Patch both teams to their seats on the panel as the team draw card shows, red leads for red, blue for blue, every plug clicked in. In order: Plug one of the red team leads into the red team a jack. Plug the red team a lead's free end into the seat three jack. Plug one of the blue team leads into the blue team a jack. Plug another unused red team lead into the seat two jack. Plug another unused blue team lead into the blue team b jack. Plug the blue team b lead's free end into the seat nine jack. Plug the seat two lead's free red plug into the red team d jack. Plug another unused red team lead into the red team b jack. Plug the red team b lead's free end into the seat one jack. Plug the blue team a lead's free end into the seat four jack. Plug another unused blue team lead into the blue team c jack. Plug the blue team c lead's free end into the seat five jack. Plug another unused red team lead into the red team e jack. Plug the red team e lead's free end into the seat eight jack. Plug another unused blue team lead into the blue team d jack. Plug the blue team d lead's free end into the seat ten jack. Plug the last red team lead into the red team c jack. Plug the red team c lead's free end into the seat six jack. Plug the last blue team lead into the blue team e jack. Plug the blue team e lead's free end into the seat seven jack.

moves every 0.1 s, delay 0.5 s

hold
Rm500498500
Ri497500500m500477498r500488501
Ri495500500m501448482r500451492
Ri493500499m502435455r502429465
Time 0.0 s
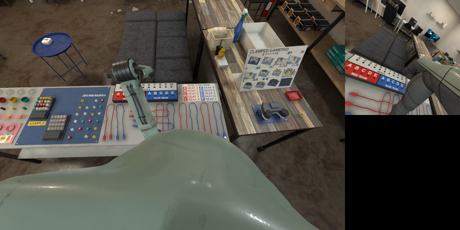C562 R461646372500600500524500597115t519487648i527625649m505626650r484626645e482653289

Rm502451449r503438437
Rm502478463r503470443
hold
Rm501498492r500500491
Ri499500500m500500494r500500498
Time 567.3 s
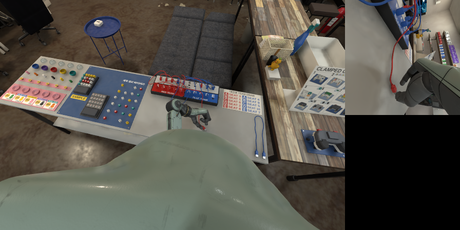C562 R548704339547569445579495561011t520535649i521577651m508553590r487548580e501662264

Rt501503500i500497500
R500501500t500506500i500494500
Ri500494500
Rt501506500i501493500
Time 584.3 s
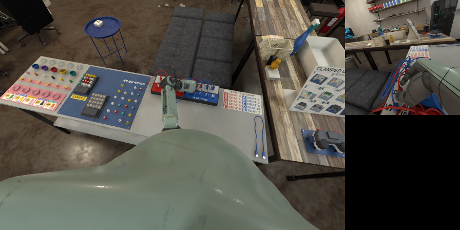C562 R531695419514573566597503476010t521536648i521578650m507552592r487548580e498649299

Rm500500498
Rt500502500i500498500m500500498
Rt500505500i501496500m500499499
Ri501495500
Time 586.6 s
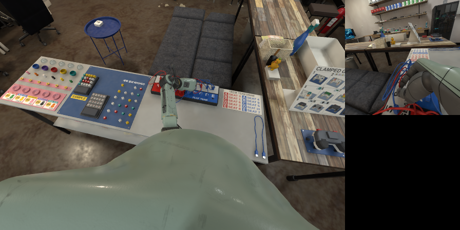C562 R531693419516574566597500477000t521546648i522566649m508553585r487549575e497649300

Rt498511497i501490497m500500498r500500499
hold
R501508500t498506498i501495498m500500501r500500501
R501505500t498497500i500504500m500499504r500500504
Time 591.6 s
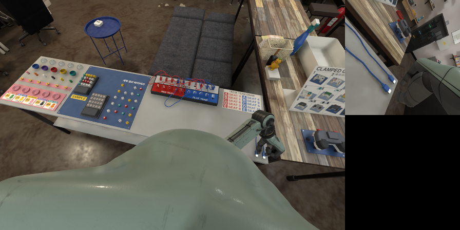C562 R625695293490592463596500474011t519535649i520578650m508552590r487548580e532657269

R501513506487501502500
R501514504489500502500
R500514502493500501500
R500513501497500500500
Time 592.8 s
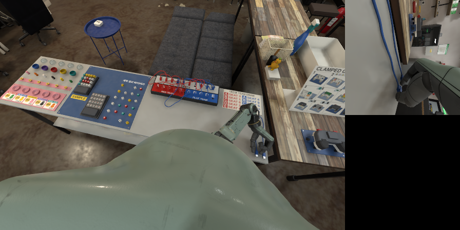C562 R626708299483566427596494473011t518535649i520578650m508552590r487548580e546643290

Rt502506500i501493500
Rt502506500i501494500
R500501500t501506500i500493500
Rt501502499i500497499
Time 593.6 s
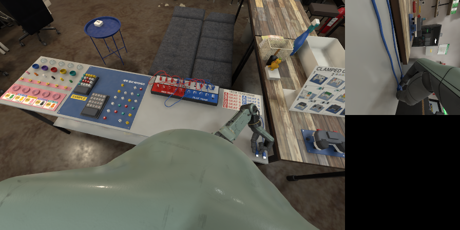C562 R626708299483567427596494473003t518539649i521571651m508552590r487548580e546643289

Rt503521493i504477491m500500496r500500497
Rm500500496r500500497
Rm500500496r500500497
Rm500500496r500501497
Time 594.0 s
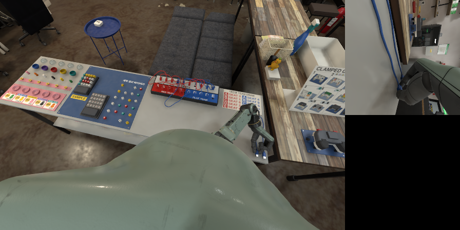C562 R626708299484567427596494473001t519541648i521569651m508552588r487548578e546643289

hold
Rm500500496r500501497
hold
R500495500
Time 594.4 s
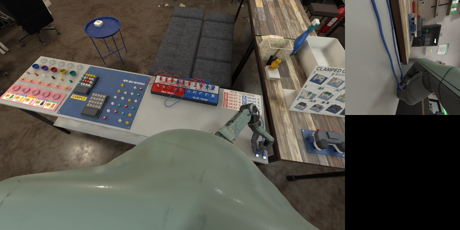C562 R626708299484567427596494473000t518542648i521569650m508552583r487548574e546643289

R500487500m500502498r500501498
R498477504502500500500t503518494i503481493
R494471510504500499500t502512497i502487496r500502499
R488470521507500498500t503511497i502488496
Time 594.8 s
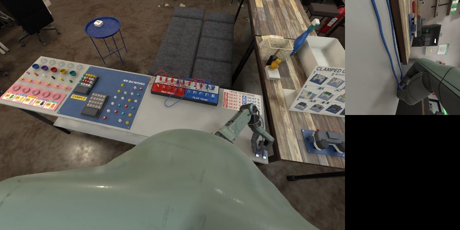C562 R626708299484567427596494473000t518542648i521569650m508552578r487549570e546643289

R482473533509501497500t503513496i503486495
R477478541510502496500t503516495i503484494
R475481544511502496500t503518494i503482493
R474483544512501497500t503520493i503480492
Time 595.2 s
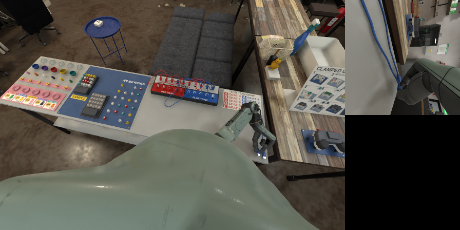C562 R625703300484568428596494473001t518541648i521569650m508554576r487550568e544645288

R474485544512501498500t503522492i503478491
R473486545513502498500
R473486545514502497500
R472486544514502498500
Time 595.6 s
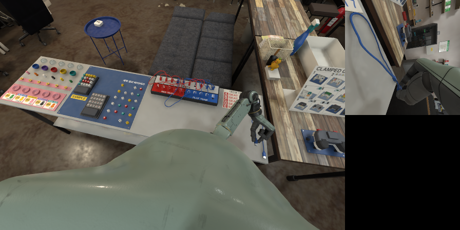C562 R617690316488579440595493471001t519541649i522568650m508554576r487552568e538646291

R471487543514502499500
R471487543514502498500
R470488543514502498500
R469489542514502499500
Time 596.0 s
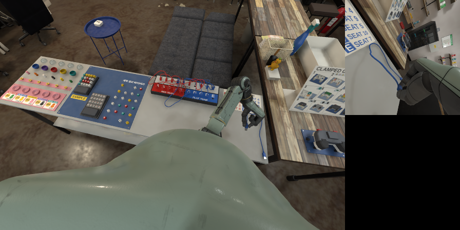C562 R607685334490588454595494468001t518541648i522568650m508554576r487552568e534645296

R469490541513502500500t504519494i503480493
R468490541513501500500t505521493i504478492
R468491541514501500500t504519493i503480492
R467492540513502501500t504517495i503482493
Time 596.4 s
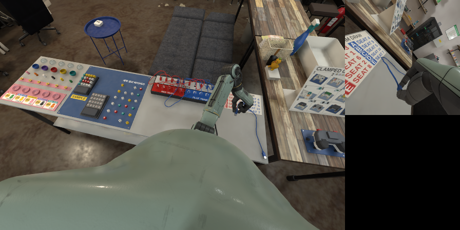C562 R594679355493596474594497465001t518541648i522568650m508554576r487552568e529643302

R466492540513502501500t504520494i504480492
R466493540512502501500t504522492i504479491
R466495540512501501500
R467495539511501501500
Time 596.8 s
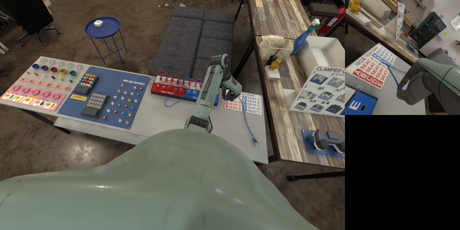C562 R580674375495600495593503463001t518541648i521569651m508554576r487552568e524640308

R468496535510501502500t504521493i503478491
R472496531508501502500
R476497527507501501500
R481497522505501501500
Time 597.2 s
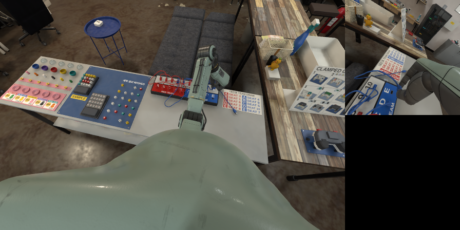C562 R565671394494599514591511461001t519541649i523568651m508554576r487552568e518637314

R485499517503500501500
R492499512
Rt504520493i503480492
R499499501501500500500t504513496i502487495r500500499
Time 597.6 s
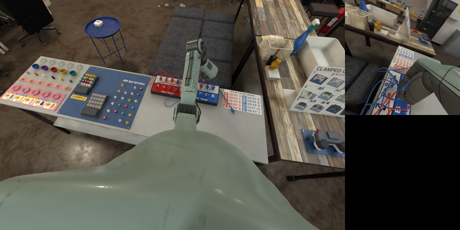C562 R551669411493596528590518461001t518541648i522568650m508554576r487552568e513632320

Rt503510498i501490497
Ri502490497
hold
hold
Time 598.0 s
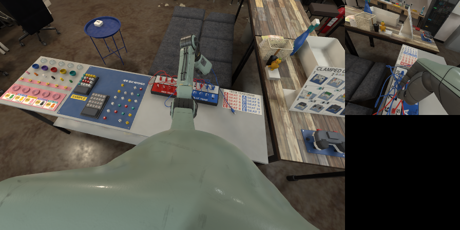C562 R545669419493594533590521462001t518541648i522568650m508554576r487552568e510628324

hold
hold
hold
R499510496507499498500
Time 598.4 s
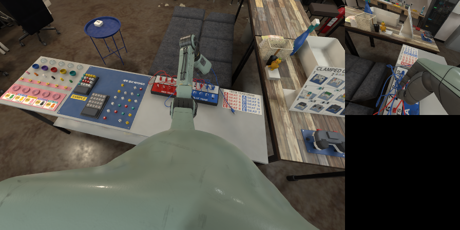C562 R544668419493594534590521462002t520541649i521569651m508554576r487552567e510628324

R498520491513498496500t501509497
R497526489513499496500t501511497i501488496
R498526493511501496500t501509497i501490496
R499528496506501498500i501490497
R499527499500500500500
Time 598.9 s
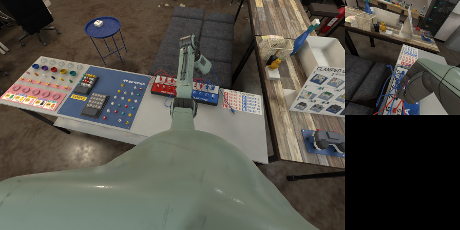C562 R544668419493594534590521462002t520541649i522570651m508554576r487552567e510628324

R499525502493499502500
R499523504487498503500
R500519504487498503500
R501516504490499503500
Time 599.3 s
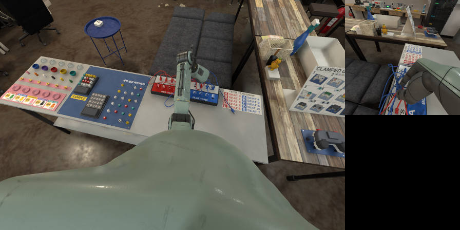C562 R544678417498586550592522467002t519541649i521569651m508554576r487552567e507641311

R501512502i502490497
R501508500t501513496i502489496
R502506500t501515496i502487495
R503505501t501517495i502486494
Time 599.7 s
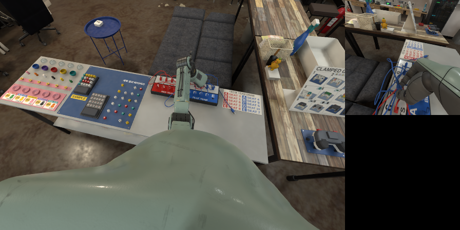C562 R543689417495590542592521466002t520540649i522569650m508554576r487552567e508638314

R504505502500500499500t502519494i503484494
R504505501501500497500t502521494i503483494
R500506499504501492500
R495506497506503486500
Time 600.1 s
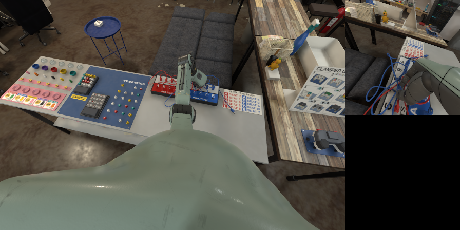C562 R543694418492594535592520465002t519539649i522567650m508554576r487552567e509633320

R493507494508505485500
R493508494511505486500
R494509493513503490500t503521493i503482493
R495510492513500493500
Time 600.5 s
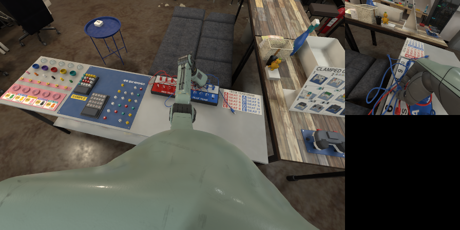C562 R544694419495593535592518466002t519539649i523566650m508554576r487552567e509633320

R497511492512494496500
R499512493511488498500
R501511494507486499500
R501511495503487499500
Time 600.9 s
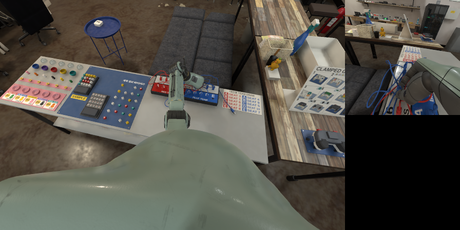C562 R543694418516587546592503462002t519540649i522567650m508554576r487552567e503639314

R499510497501495500500
R497509498500503500500
R495505500500505500500
R494504500501505500500
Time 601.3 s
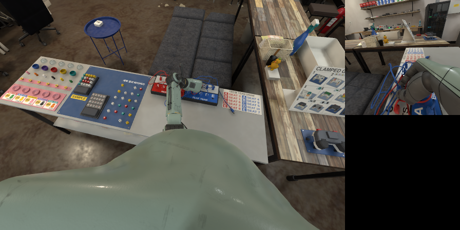C562 R542695416517576563595504470001t520540649i524568651m508554576r487551566e501649301

hold
hold
R496505499
hold
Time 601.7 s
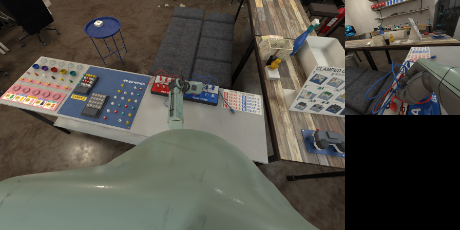C562 R541697416512574566598504478001t520541649i523568651m508554576r487552567e502652296

R497505500500501500500t503523492i503476490r500500501
R499505501497503501500t504534486i505465483m500500501
R501505502496505501500t505537484i503462480
R502506501498504498500t507536484i497465481
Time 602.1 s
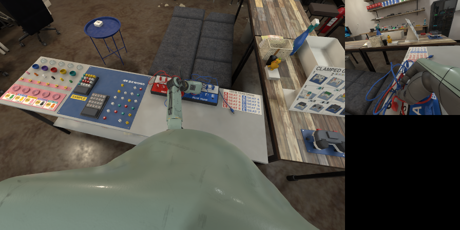C562 R541697416515574565597504474001t519541649i523568651m508554576r487552567e501651298

R501510498500502496500t510536484i503463480
R502512497499501500500i506463480m500500499
R503512498496501504500
hold
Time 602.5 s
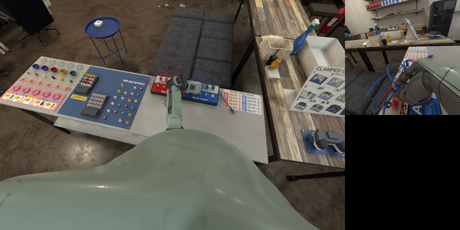C562 R541697416516576563596503472000t515544648i529567651m508554576r487552568e501648301

R501509499498500501500
hold
hold
hold
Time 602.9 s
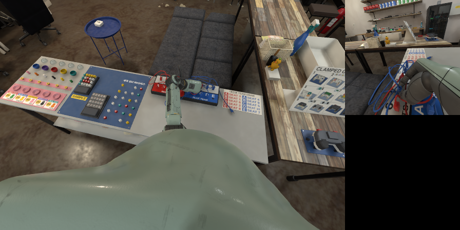C562 R542697417519576562595501469000t509543647i524565650m508554576r487552568e501648303

R500507499t517538484i506467482
R500505499t516532488i504473486m500500502r500499501
R500503499t514515496i501491495m500499507r500498505
R500501499500499500500t513499501i498508500m500497510r500497509
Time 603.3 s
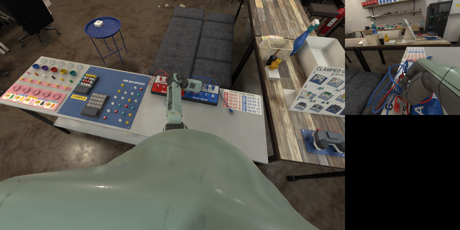C562 R542697417517578560595503469000t506543647i523563649m508554576r487552568e501647304

R501500499501497499500t513494502i498513501m500498510r500500508
R501499499502496498500t513494501i497512501m500501510r500499509
R501495499503496497500t508494501i498508501m500501506r500500508
R501491499503496497500t506495500i498503500m499502506
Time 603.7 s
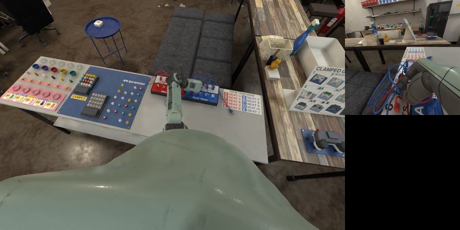C562 R542697417517578560595503469000t506543647i524563649m508554576r487552568e501647304

R501488500503496498500t504495501i500499500r499500504
R501488500i501497500m499501502
R501492500t500499500i501496499m500500499r500500499
R500496500t498510498i501489497m500499497r500500497
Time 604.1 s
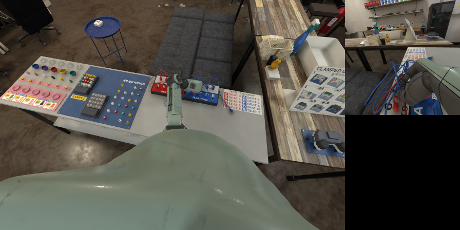C562 R542697416516577561596502472004t518540648i522575650m508551588r487549577e501648301

Rt499518495i503483494m500499496r500500496
Rt500519494i503483494m500499496r500500496
Rt498493502i498508503m500500499r500500499
Ri498512504
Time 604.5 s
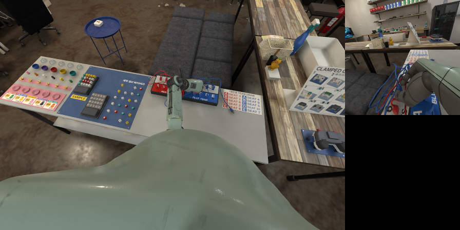C562 R542693416516575564597500476010t523536649i521577650m507553593r486548583e501651297

hold
hold
Rt500497500i499504500
hold
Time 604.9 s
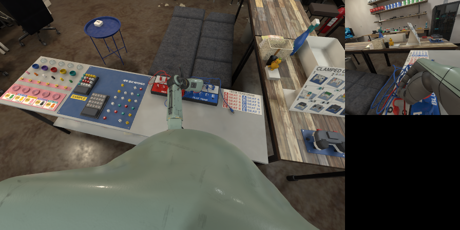C562 R542692416516575565597500476000t521549645i523564646m508552589r486548579e502651297

hold
R501499500499500504500i499503501
R502499501498499508500t500498501
R502498501496498511500r501501501
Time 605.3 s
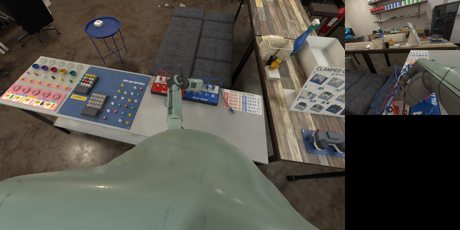C562 R542692416516575565597500476006t519539649i521574650m508552589r486548580e502651297

R503497501495498514500
R503497501495499516500
R503498501494499517500i499500500
R504498501494498517500t501500500i499500500
